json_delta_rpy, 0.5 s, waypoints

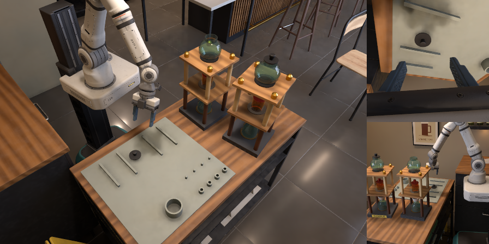R 460 -91 195, 8 -38 -92, 98 21 -1, 74. Camera 1094 -644 1082, -40 55 -73, 79 61 2

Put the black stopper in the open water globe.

{"arm": {"position": {"x": -7.3, "y": -43.6, "z": -80.2}, "rotation": {"roll": -0.8, "pitch": -0.2, "yaw": -2.3}}}
